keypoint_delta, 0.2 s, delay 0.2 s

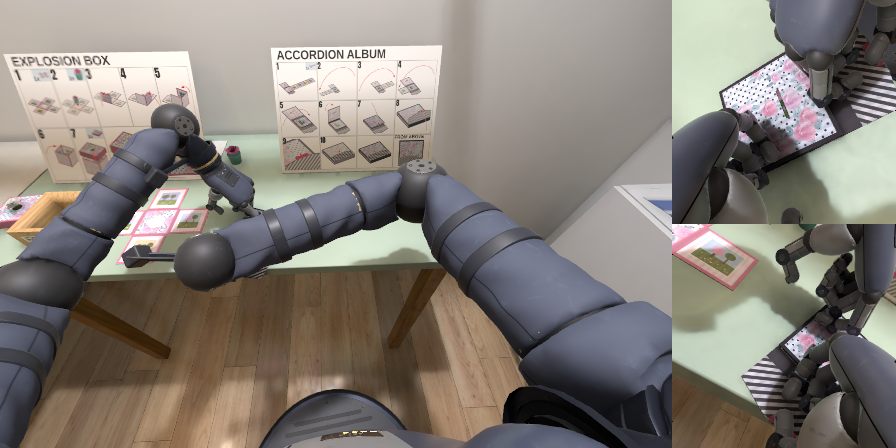R -209 473 281, -14 99 0, -3 0 100, 2, tips 17 36 105, 18 61 108, 6 43 74, -10 40 66, -21 39 60. L -239 453 403, -28 96 6, -94 -29 18, 27, tips 17 -18 106, 16 -77 107, 6 -44 74, -10 -40 66, -21 -39 60. Head -10 50. Camera 470, 0 76 65, 100 0 0

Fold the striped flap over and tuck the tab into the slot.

R500492493499499495498499504t501497501i500501500m500500500r500500500l500500500 L502510500491495501498500499t500500500i498491504m500500500r500500500l500500500
